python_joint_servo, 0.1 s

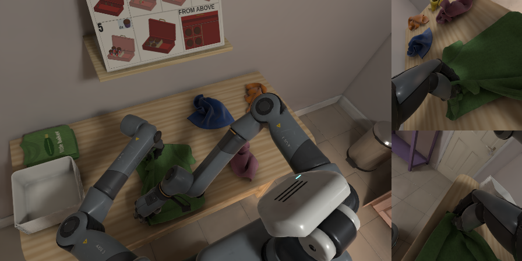R joints 91 28 -115 113 33 -16 57, 357 163 804, -1 5 -100, 4 100 5, 1, tips 17 41 122, 24 57 125, 6 59 125, -13 53 121. L joints 52 39 -53 92 73 -77 -31, 571 75 826, -2 30 -95, -9 95 30, 0, tips 17 -47 120, 25 -60 125, 6 -59 124, -13 -53 121. Torso joints 618. Base. Camera 64 228 1757, 48 -33 -81, -45 -89 10
right.servo_j([1.594, 0.487, -2.005, 1.966, 0.570, -0.282, 0.996])
right.gripper.move(0.001)
right.move_thumb(0.017, 0.041, 0.122)
right.move_index(0.024, 0.057, 0.125)
right.move_middle(0.006, 0.059, 0.125)
right.move_ring(-0.013, 0.053, 0.121)
left.servo_j([0.901, 0.672, -0.931, 1.612, 1.272, -1.346, -0.534])
left.gripper.move(0.000)
left.move_thumb(0.017, -0.047, 0.120)
left.move_index(0.025, -0.060, 0.125)
left.move_middle(0.006, -0.059, 0.124)
left.move_ring(-0.013, -0.053, 0.121)
torso.move(0.618)
base.move(0.000, 0.000, 0.000)

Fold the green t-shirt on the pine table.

right.servo_j([1.572, 0.531, -1.983, 1.997, 0.539, -0.276, 0.993])
right.gripper.move(0.000)
right.move_thumb(0.022, 0.072, 0.106)
right.move_index(0.022, 0.036, 0.115)
right.move_middle(0.006, 0.047, 0.119)
right.move_ring(-0.013, 0.052, 0.121)
left.move_thumb(0.022, -0.071, 0.107)
left.move_index(0.023, -0.037, 0.115)
left.move_middle(0.006, -0.049, 0.119)
